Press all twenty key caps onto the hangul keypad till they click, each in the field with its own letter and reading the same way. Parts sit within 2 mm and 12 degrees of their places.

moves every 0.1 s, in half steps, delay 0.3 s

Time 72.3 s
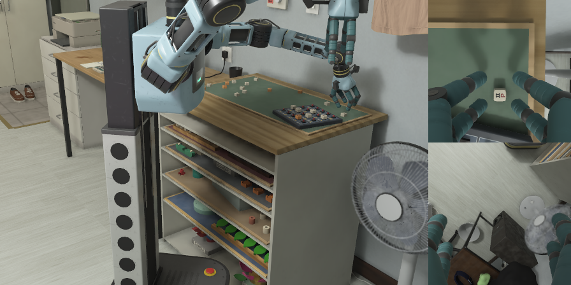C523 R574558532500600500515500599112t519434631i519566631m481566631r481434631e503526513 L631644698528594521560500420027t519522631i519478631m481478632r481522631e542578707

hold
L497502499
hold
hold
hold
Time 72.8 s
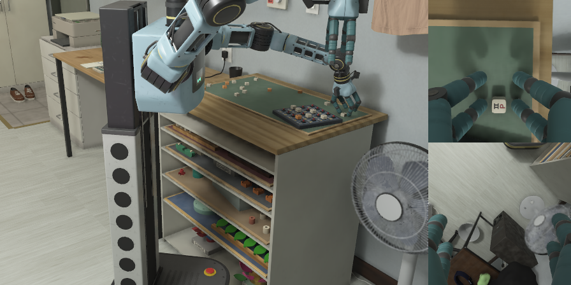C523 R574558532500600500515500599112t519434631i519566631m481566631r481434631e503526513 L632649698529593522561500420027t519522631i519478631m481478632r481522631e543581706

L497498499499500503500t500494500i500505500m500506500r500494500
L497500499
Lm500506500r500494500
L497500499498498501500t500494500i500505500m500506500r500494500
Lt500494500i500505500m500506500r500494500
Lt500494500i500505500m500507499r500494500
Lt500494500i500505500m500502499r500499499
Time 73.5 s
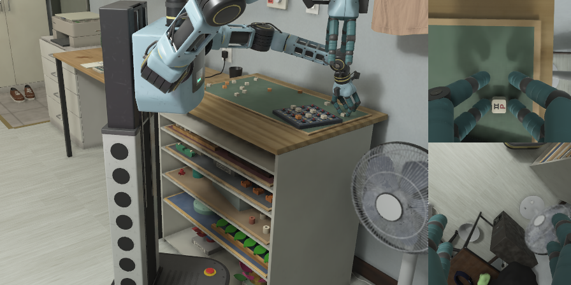C523 R574558532500600500515500599112t519434631i519566631m481566631r481434631e503526513 L632650698528594521561500421018t519516631i519482631m481482632r481517631e543581705

L499498498t500494500i500505500
L499488498t500494500i500505500r500500499
L496474498500504500500i500505500
L485458496500518500500i500505500
L470448492500536500500t500498499i500502499m500503499r500497499e469472543
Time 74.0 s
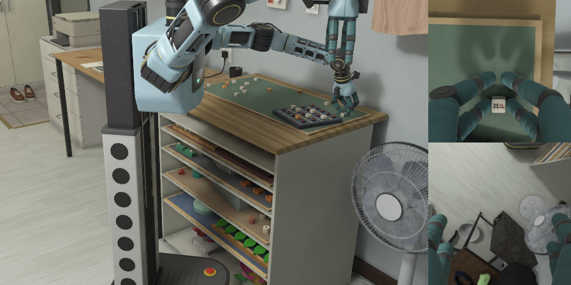C523 R574558532500600500515500599112t519434631i519566631m481566631r481434631e503526513 L631649698527594521561500421003t519508631i519489631m481483632r481515632e544581705

L451446482500562500500t500496498i500505498m500507498r500493498
L433452476500584500500
L417466472500602500500t500495498i500505498m500507498
L408482469500614500500
L401492466500620500500
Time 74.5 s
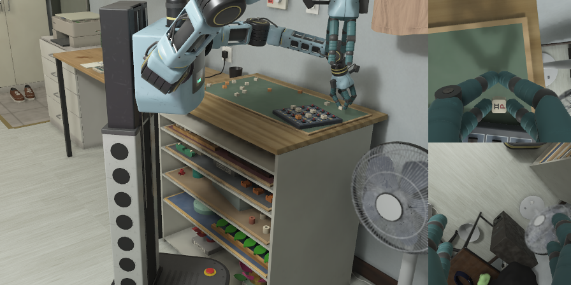C523 R574558532500600500515500599112t519434631i519566631m481566631r481434631e503526513 L628641697531594516545500411000t519505631i519492631m481484631r481515631e539577712

L399498465498620501500
L400498467498618501500
L404500469499612503500t500497499
L415502476499598503500
L430504480498580501500
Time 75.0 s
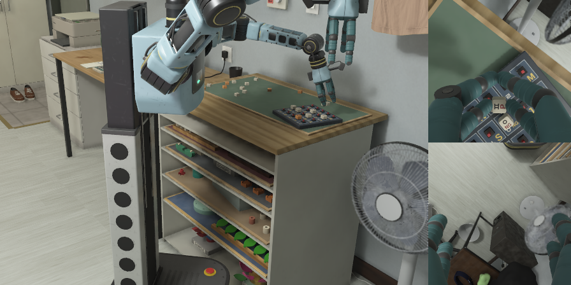C523 R574558532500600500515500599112t519434631i519566631m481566631r481434631e503526513 L609637689533594488464501407000t519504631i519491631m481485631r481515631e521576726

L448516487498558501500t500497498i500504498
L464526491498540501500
L479524495501522502500
Li500504498
hold
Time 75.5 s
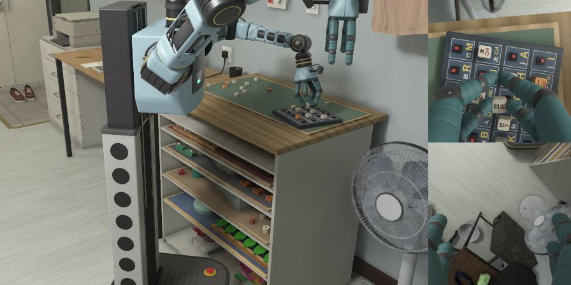C523 R574558532500600500515500599112t519434631i519566631m481566631r481434631e503526513 L591638684518594470413501451000t519504631i519491631m481485631r481515631e512576730

Lt500498499
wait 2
L497504499500502500500
L496508498
L496514498
L496514498500502500500
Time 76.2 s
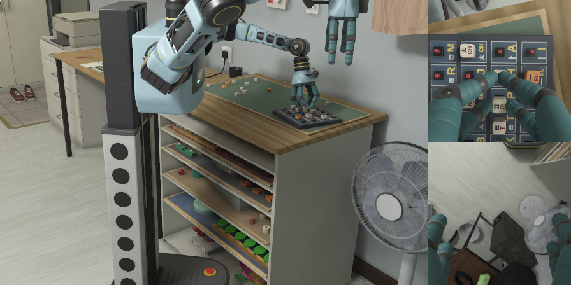C523 R574558532500600500515500599112t519434631i519566631m481566631r481434631e503526513 L589641683514594469409500459000t519504631i519491631m481485631r481515631e512577730

L497510499
hold
Li500503498
hold
hold
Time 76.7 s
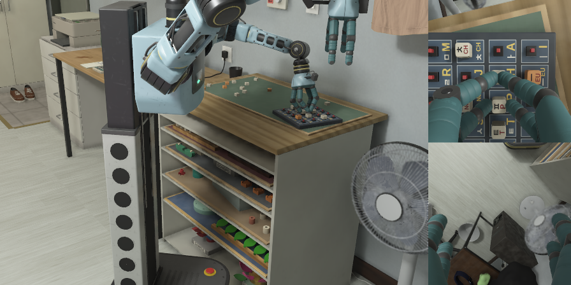C523 R574558532500600500515500599112t519434631i519566631m481566631r481434631e503526513 L588644683513594469408500461000t519504631i519491631m481485631r481515631e512577730

L499498498497500499500t500500499i500502499m500505498r500495498
L499498498496500498500t500508500i500495500m500501499r500500499
L497498499499500498500t500517501i500488501m500495500r500505500
L497498499t500518501i500486501m500494500r500507500
L499496498503500501500t500512500m500494500r500507500
L499492498r500504500
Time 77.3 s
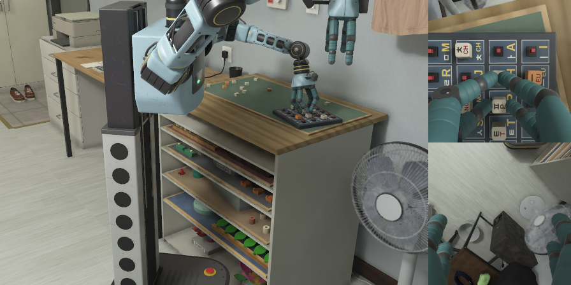C523 R574558532500600500515500599112t519434631i519566631m481566631r481434631e503526513 L589644683514594468408500461000t519506630i519491630m481484631r481515631e512577730

L496484498i500498500
L492476496
L480480492
L467488487t500499500i500501500
L469502487
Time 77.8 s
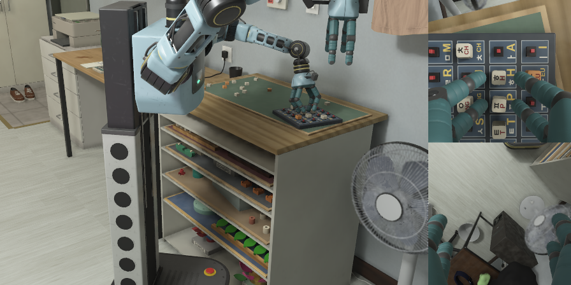C523 R574558532500600500515500599112t519434631i519566631m481566631r481434631e503526513 L588643683514594469408500461029t519523631i519477631m481478631r481522631e512577730

L480512492
L492522496
L496524498
L496522498m500501500
hold
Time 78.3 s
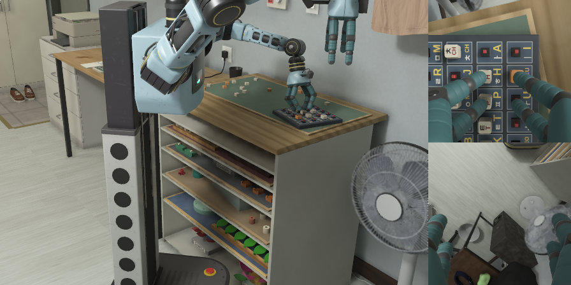C523 R574558532500600500515500599112t519434631i519566631m481566631r481434631e503526513 L584642681514594469408500461028t519522631i519478631m481478631r481522631e508576731

hold
Lm500500502
Lm500500503
L496516501
L496502501
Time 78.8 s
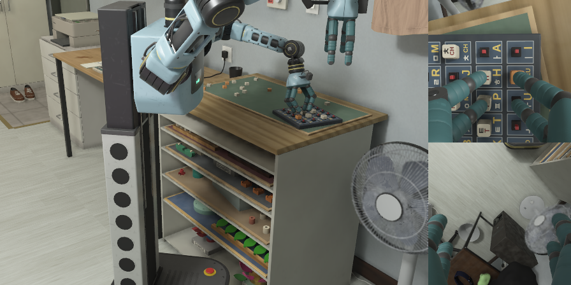C523 R574558532500600500515500599112t519434631i519566631m481566631r481434631e504526513 L584643681516594470408503461028t519522631i519478631m481478629r481522631e508576731

L495488503496498505500m500500503
L488474518496486505500m500500503
L478464542497470502500
L462468575497448499500m500500499
Re504500499 L449482603497430499500e393494518
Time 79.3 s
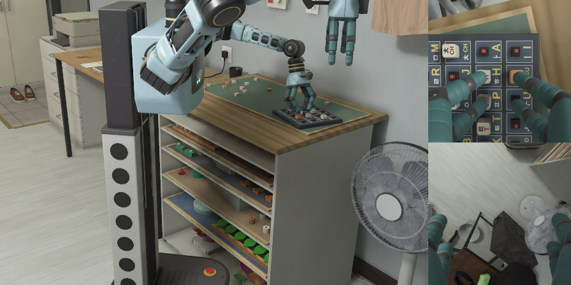C523 R574558532500600500515500599112t519434631i519566631m481566631r481434631e504527513 L584642681514594470408501460028t519522631i519478631m481478632r481522631e508576731

L438492625498414501500e376498510
L434498637498404501500e374500500
L430500645500400500500e378496492
L427500648500400500500e388490482
L425500649502400499500e405490478
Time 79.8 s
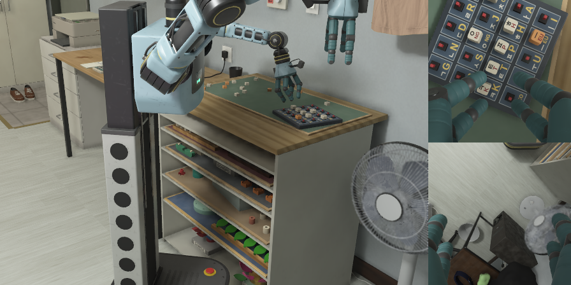C523 R574558532500600500515500599112t519434631i519566631m481566631r481434631e503526513 L574637701527594478437500423028t519522631i519478631m481478631r481522631e490575734

L423500650503398501500e416494477
L422498651503398501500
L421498649503398501500
L420500645502402499500
L424502637503408501500e479498490
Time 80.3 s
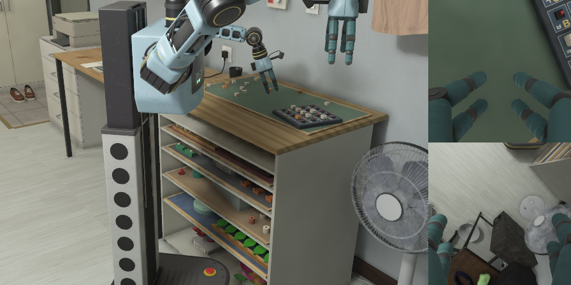C523 R574558532500600500515500599112t519434631i519566631m481566631r481434631e504527513 L559637734535593502508499400028t519522631i519478631m481478631r481522631e465574731

L433514619503420501500
L445528596503434501500
L460542569503452501500
L473544545503468501500
L485540525501482502500
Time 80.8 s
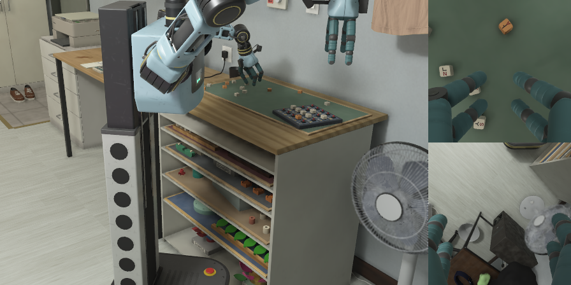C523 R574558532500600500515500599112t519434631i519566631m481566631r481434631e504526513 L542639764526593524570499429028t519522631i519478631m481478631r481522631e457573727

L492534510
L497524502
L499516498
hold
L499502498
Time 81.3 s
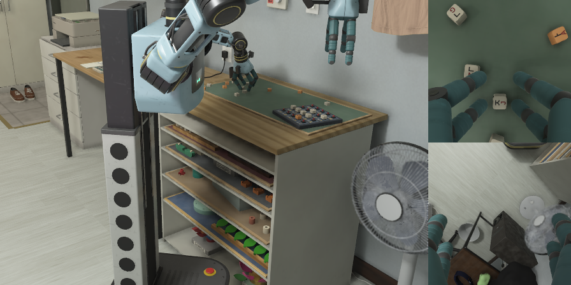C523 R574558532500600500515500599112t519434631i519566631m481566631r481434631e504526513 L538648773520594529583500444028t519522631i519478631m481478631r481522631e459573728

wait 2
Lt500495500i500506500m500506500r500494500
L500498500498500501500
hold
Lt500495500i500506500m500506500r500494500
L499498498t500495500i500506500m500506500r500494500
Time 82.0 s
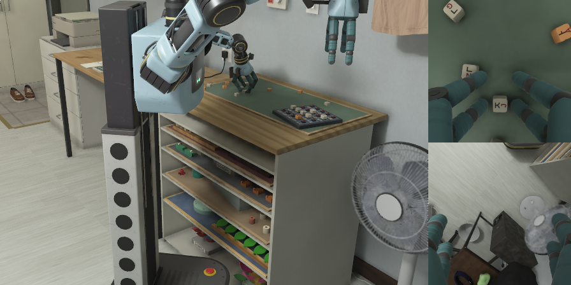C523 R574558532500600500515500599112t519434631i519566631m481566631r481434631e504526513 L538650773520594529583500444023t519520631i519480631m481480631r481520631e460573729

Li500506500m500506500r500494500
Lt500495500i500506500m500500499r500499499
Lt500495500i500506500m500500499
L499488498t500495500i500506500
L499474496500502500500t500495500e493506497
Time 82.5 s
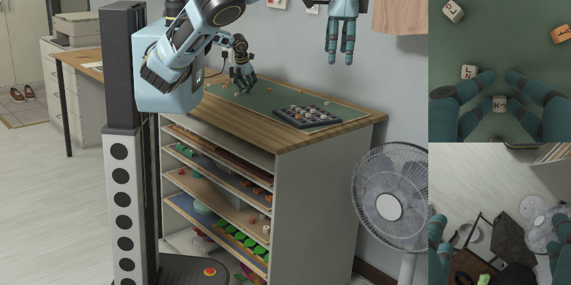C523 R574558532500600500515500599112t519434631i519566631m481566631r481434631e504526513 L538649773519594529583500444008t519513631i519488631m481485632r481515632e460573729

L511456480500512500500t500495500
L526444460500526500500t500497499i500506497m500508498r500493498
L550444432500544500500t500496497i500510495m500511496r500489496
L569452406500562500500t500499498i500506497m500506498r500494498
L583470385500574500500e528504512
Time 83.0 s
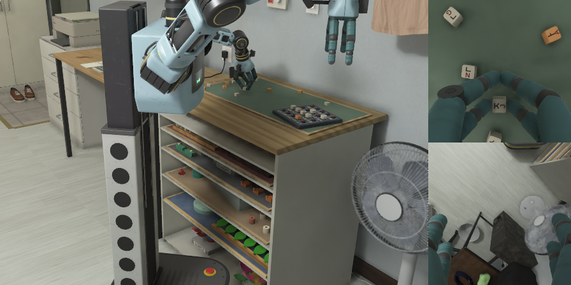C523 R574558532500600500515500599112t519434631i519566631m481566631r481434631e504527513 L539645771520594528580500440000t519507631i519493632m481484632r481516631e459573728

L591486374500584500500i500504498e545510515
L593494368499588498500
L592498366497588499500
L591498364497588499500
L591498364499588498500
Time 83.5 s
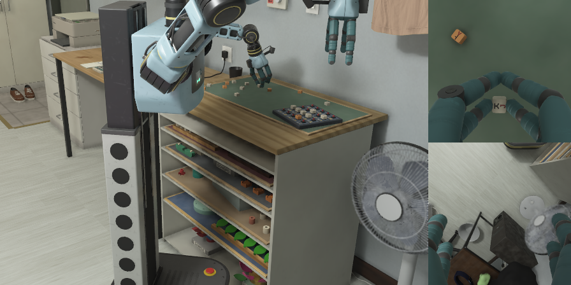C523 R574558532500600500515500599112t519434631i519566631m481566631r481434631e504526513 L556637749531594515541501409000t519508630i519495631m481485631r481515631e463573730

L590498363499590498500
L590498363499590498500
L587500362499588498500
L587500365499588498500
L582498368499586498500t500498499
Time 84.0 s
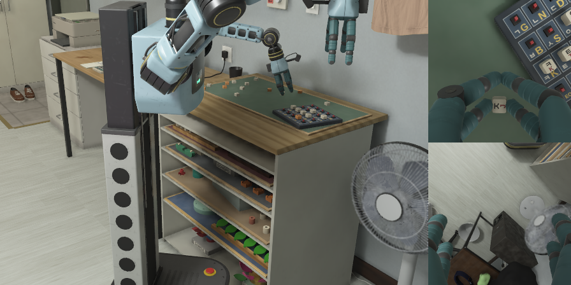C523 R574558532500600500515500599112t519434631i519566631m481566631r481434631e504527513 L577637719533594492475500403000t519508630i519495631m481485631r481515631e481574734

L578498376499582498500
L566498394499570498500e614502461
L554500412499556498500
L537514438500540500500i500503498
L522528458502526499500
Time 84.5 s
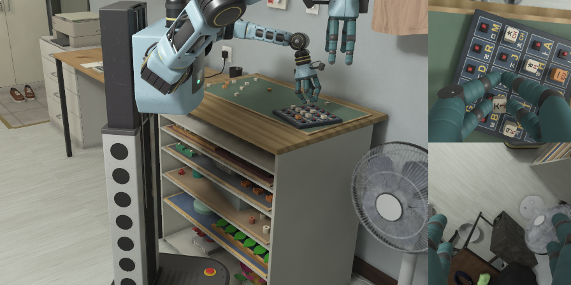C523 R574558532500600500515500599112t519434631i519566631m481566631r481434631e504527513 L596637691521594473422500438000t519508630i519495631m481485631r481515631e509576731

L510526479501514497500t500499499
hold
L499502498499502498500
Lt500498500
hold
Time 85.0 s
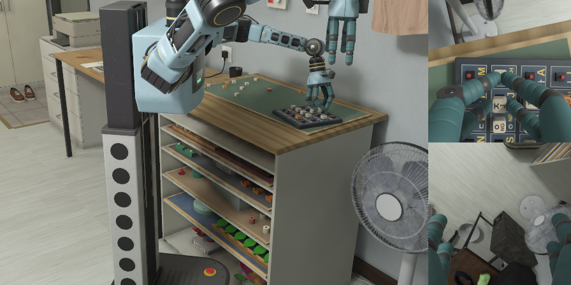C523 R574558532500600500515500599112t519434631i519566631m481566631r481434631e503526513 L602641680514594469409500459000t519508630i519495630m481485631r481515631e524577724

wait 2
L497504499500498500500
L496508501
L496512501
L497514499
Li500504499
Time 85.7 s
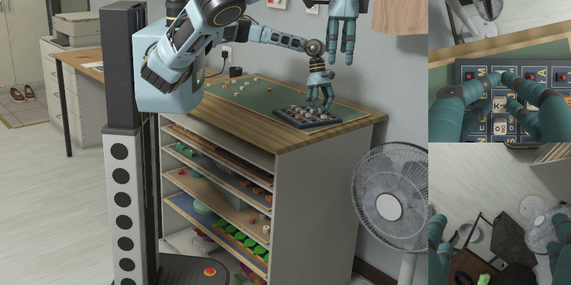C523 R574558532500600500515500599112t519434631i519566631m481566631r481434631e503526513 L603642680514594469409500459000t519508631i519495630m481485631r481515631e524577724

Lt500498499
hold
hold
L497498499499498498500t500499500i500502499m500505499r500496499
Lt500505500i500495500m500500499r500501499
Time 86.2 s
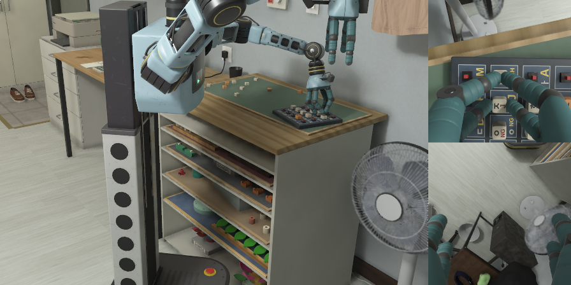C523 R574558532500600500515500599112t519434631i519566631m481566631r481434631e503526513 L602644680514594469409500459000t519508630i519495631m481485631r481515631e524578724

Lt500512501i500486501m500495500r500505500
L499498498501500502500t500513500i500484500m500494499r500507500
L499496498m500494500r500506500
L499492498i500493500
L496482498t500502500
L492474496
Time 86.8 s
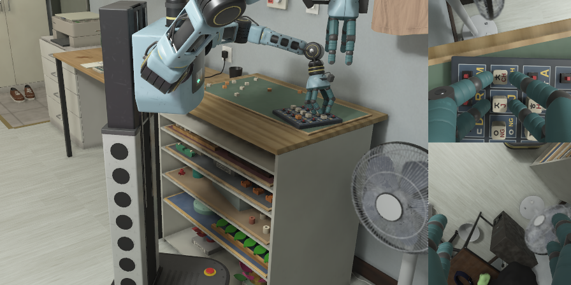C523 R574558532500600500515500599112t519434631i519566631m481566631r481434631e503526513 L602644680514594469409500458020t519519631i519483631m481480631r481520631e524578724

L479478490498500504500
L468488485496500508500
L470502489
L480512492499500506500
L491520497
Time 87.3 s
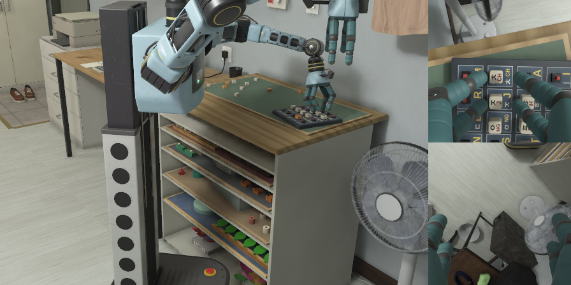C523 R574558532500600500515500599112t519434631i519566631m481566631r481434631e503526513 L601641679513594468409499458027t519522631i519478631m481478631r481522631e523577724

L496524498
L496522498
L496520498m500500501
hold
hold
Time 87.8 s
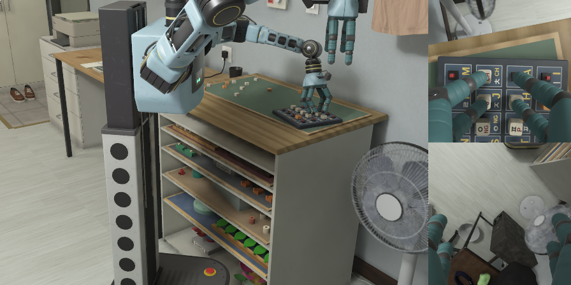C523 R574558532500600500515500599112t519434631i519566631m481566631r481434631e503526513 L598642678511594468409497458027t519522631i519478631m481478630r481522631e522577725

L496504498m500500502r500499500
L494490502m500500503
L491474518497486502500
L488464542496470501500m500501502
L479468575497446499500m500501500
L471482602499426498500m500500499
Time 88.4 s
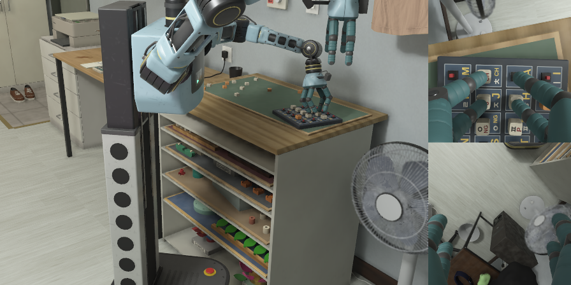C523 R574558532500600500515500599112t519434631i519566631m481566631r481434631e504526513 L598642677511594468409497458027t519522631i519478631m481477631r481522631e522577725

L464494624502410499500
L462498638502402499500m500500499
L459498645502398499500e407496520
Re503504505 L457498646502396499500e417502513
L456498647502394499500
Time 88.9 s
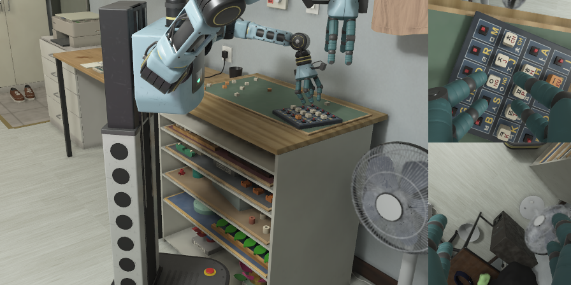C523 R574558532500600500515500599112t519434631i519566631m481566631r481434631e503526513 L593637695524594475435496425027t519522631i519478631m481478632r481522631e508575731

L454498645502394499500
L451498648504394499500
L450498646504394499500
L448498647504394502500e481500501
L449498644504396502500e498502501
